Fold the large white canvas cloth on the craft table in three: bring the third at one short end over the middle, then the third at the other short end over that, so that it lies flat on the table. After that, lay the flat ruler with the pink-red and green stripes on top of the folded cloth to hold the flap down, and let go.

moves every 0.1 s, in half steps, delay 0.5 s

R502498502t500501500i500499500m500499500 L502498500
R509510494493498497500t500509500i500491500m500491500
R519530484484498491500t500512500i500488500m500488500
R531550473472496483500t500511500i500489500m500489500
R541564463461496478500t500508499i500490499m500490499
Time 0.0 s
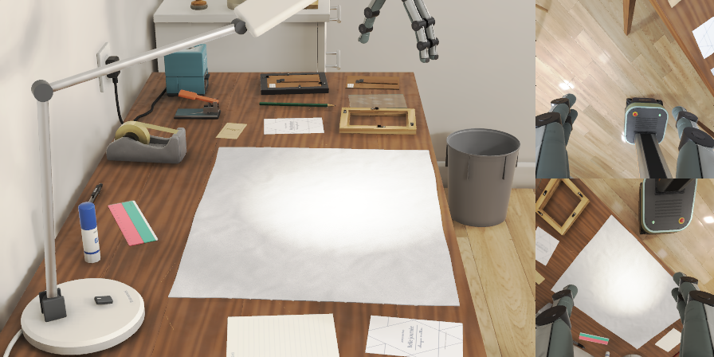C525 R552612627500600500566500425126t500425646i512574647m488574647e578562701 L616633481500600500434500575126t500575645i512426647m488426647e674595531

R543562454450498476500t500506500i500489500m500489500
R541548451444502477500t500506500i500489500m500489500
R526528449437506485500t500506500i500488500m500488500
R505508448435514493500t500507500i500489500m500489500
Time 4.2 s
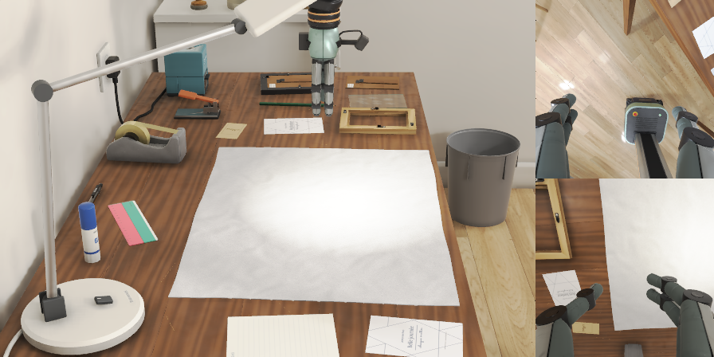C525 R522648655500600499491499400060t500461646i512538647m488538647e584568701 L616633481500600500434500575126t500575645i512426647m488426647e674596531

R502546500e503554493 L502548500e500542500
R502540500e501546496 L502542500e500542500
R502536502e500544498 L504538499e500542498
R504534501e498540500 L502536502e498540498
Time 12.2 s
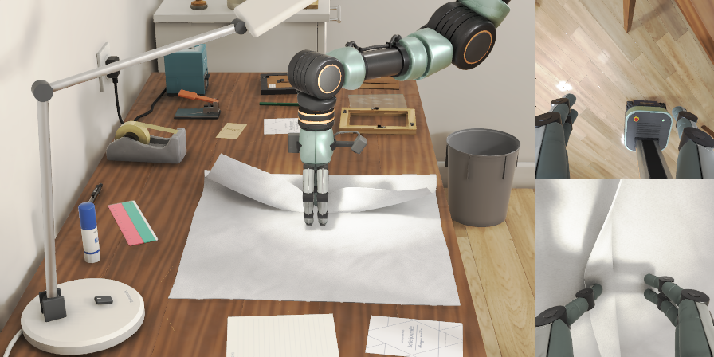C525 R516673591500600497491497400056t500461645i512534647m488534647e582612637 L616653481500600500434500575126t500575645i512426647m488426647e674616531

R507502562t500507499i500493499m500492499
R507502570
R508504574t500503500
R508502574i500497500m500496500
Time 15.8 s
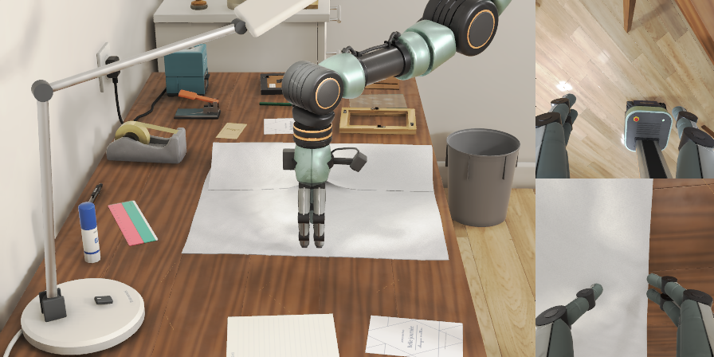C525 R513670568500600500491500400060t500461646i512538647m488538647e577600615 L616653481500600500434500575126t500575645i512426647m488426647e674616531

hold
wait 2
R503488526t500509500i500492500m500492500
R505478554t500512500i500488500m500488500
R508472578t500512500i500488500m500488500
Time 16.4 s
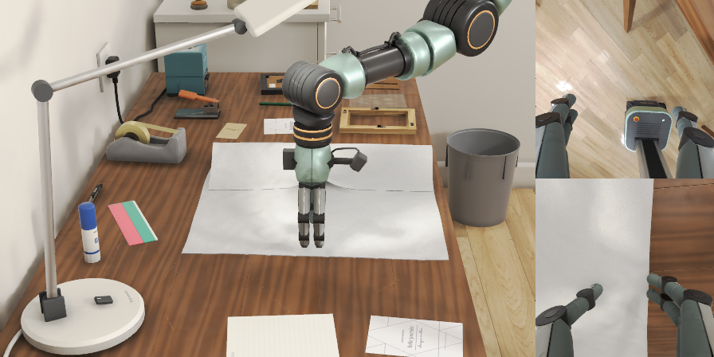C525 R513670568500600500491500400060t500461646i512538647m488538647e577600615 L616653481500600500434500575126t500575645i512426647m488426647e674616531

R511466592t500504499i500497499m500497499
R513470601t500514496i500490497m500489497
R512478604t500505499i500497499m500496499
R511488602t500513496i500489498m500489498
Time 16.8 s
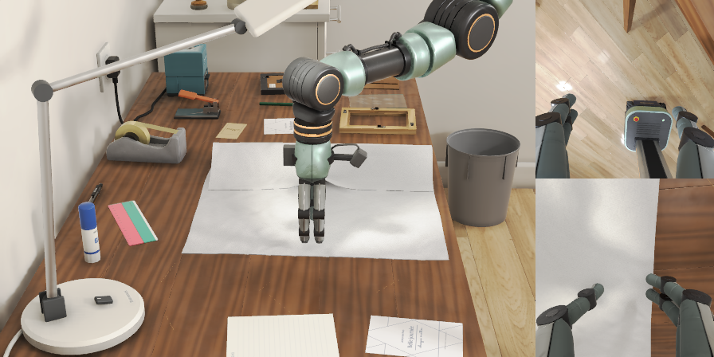C525 R513668572500600500491500400052t500465646i512535647m488535647e577602617 L616654480500600500434500575126t500575645i512426647m488426647e674616531

R509494602t500499501i500500501m500500501
R510496604t500494502i500502501m500503501
R512498606m500505502
R512502604i500503501m500503501
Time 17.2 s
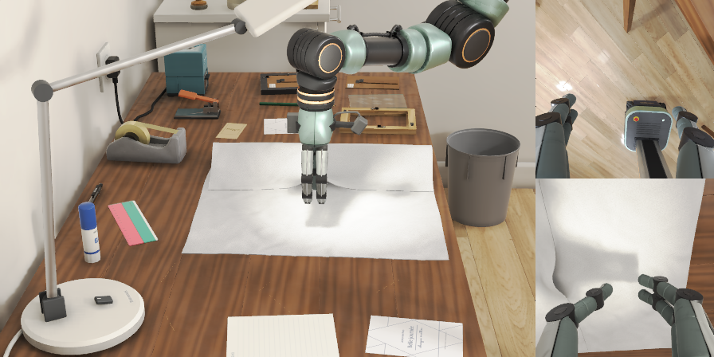C525 R515662592499600499491499400028t500478644i512524645m488524645e581611635 L616653481500600500434500575126t500575645i512426647m488426647e674616531

R511508598
R509526572
R506544546
R504544518
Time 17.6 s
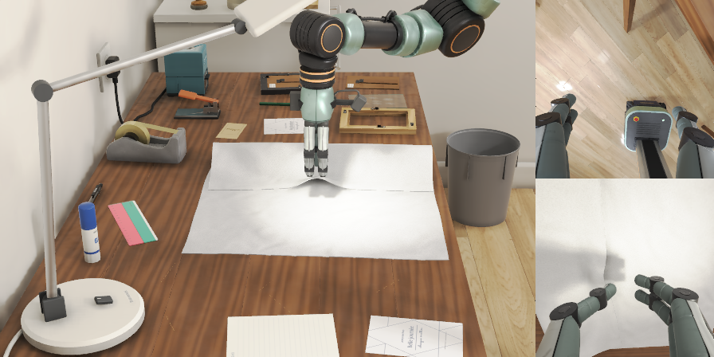C525 R517661613500600500491499400027t500478645i512522646m488522646e581612657 L616653481500600500434500575126t500575645i512426647m488426647e674616531

R502536498
R499518478
R498504464
R501498465
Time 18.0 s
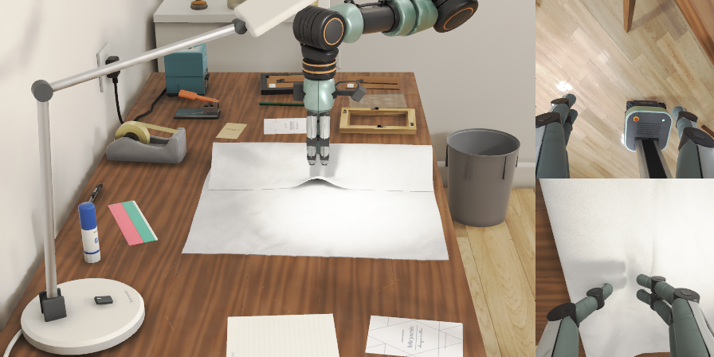C525 R519666632500600499491499400031t500475645i512524646m488524647e583607678 L616653481500600500434500575126t500575645i512426647m488426647e674616531

R500496473
R501496485
hold
hold
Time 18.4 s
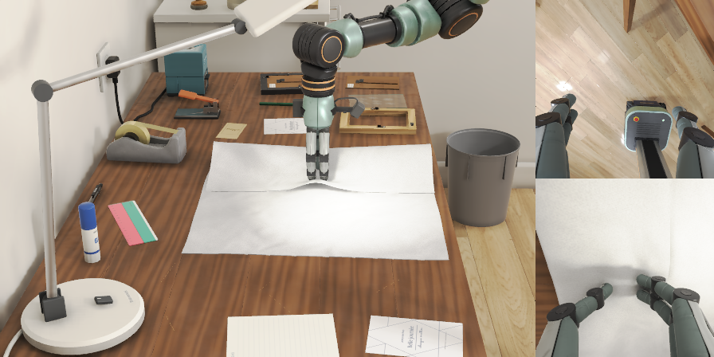C525 R518672630500600499491499400032t500475645i512524646m488524647e585609676 L616653481500600500434500575126t500575645i512426647m488426647e674616531

hold
R502494500
R502486500
R501472494
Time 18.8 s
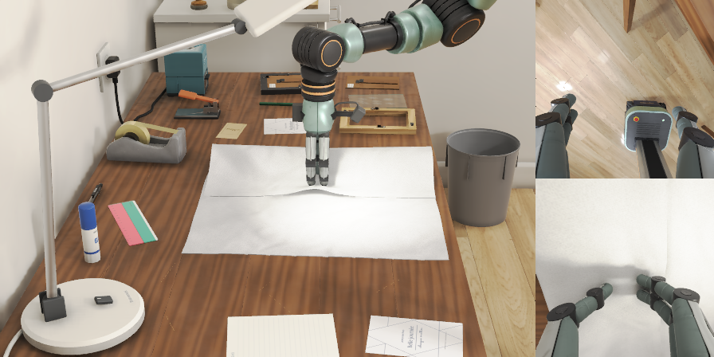C525 R518672625500600500491500400032t500475645i512524646m488524647e584611670 L616653481500600500434500575126t500575645i512426647m488426647e674616531

R501460484t500496500i500505500m500505500
R497462458t500487500i500513500m500513500
R495468427t500487500i500513500m500513500
R495482407m500510500
R493492399
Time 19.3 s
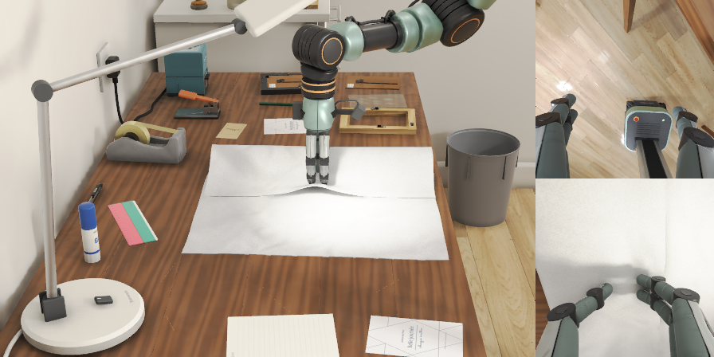C525 R518670625500600500491500400032t500475645i512524646m488524647e584611670 L616653481500600500434500575126t500575645i512426647m488426647e674616531

R493500399
R493502399
R493504399
R493506399
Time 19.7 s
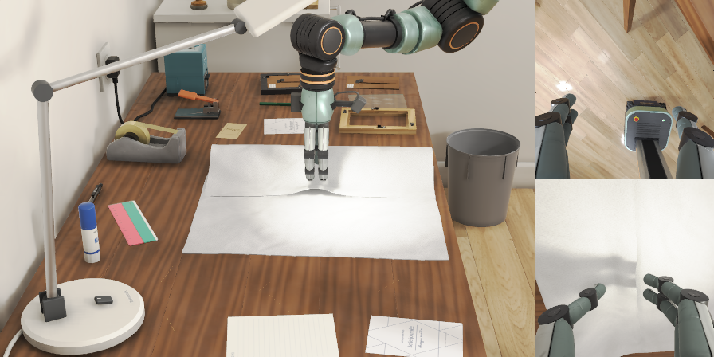C525 R517664614500600499491499400054t500464645i512535647m488535647e582612663 L616653481500600500434500575126t500575645i512426647m488426647e674616531

R494510403
R494514411
R496516433
R499516455
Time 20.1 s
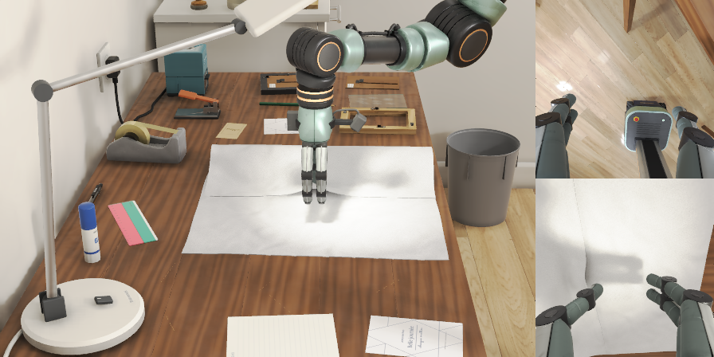C525 R515664592500600500491500400059t500461645i512537646m488538647e581612640 L616653481500600500434500575126t500575645i512426647m488426647e674616531

R500510480
hold
hold
hold
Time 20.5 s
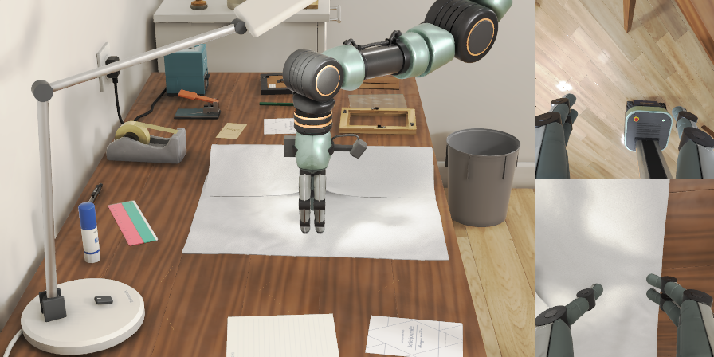C525 R513667572500600500491500400059t500461645i512537646m488538647e578604621 L616653481500600500434500575126t500575645i512426647m488426647e674616531

R502500502
R502512500
R502524498
R502522500
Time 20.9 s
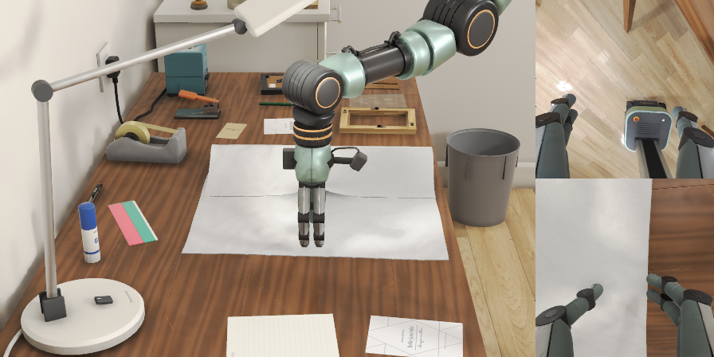C525 R513669568500600500491500400059t500461645i512537646m488538647e577600615 L616653481500600500434500575126t500575645i512426647m488426647e674616531

R502514502
R502508502
R503510503t500504500i500497500m500497500
R503510505t500512499i500492499m500491499
